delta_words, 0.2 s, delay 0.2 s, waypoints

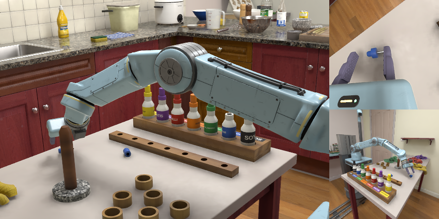R -279 453 1165, -28 75 60, 90 -1 44, 56. Camera 506, -1 31 95, 100 3 0

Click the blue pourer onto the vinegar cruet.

R left 1 down 32 near 1 tipaway 0
